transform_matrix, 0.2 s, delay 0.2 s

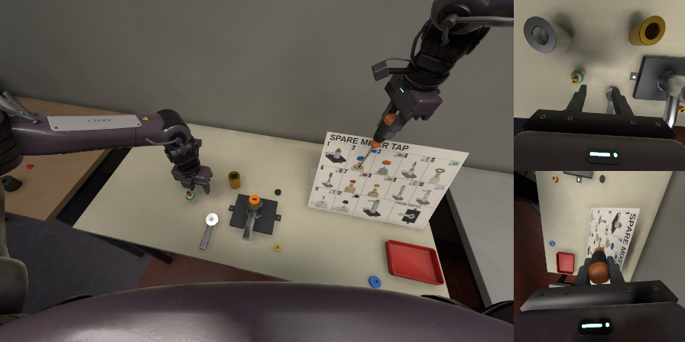R 500 -322 383, 0 0 -100, 100 2 0, 29. L 481 200 117, 0 0 -100, -23 -97 0, 47. Base. Head 0 55. Camera 129 0 735, 57 0 -82, 0 -100 0
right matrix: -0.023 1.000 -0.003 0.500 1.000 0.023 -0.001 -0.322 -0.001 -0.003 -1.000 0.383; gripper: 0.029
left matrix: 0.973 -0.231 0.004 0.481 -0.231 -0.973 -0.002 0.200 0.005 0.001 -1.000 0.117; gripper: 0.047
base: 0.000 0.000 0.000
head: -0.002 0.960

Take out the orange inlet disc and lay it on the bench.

right matrix: -0.023 1.000 -0.003 0.501 1.000 0.023 0.001 -0.323 0.002 -0.003 -1.000 0.383; gripper: 0.000
left matrix: 0.975 -0.224 -0.003 0.461 -0.224 -0.975 -0.003 0.107 -0.003 0.003 -1.000 0.139
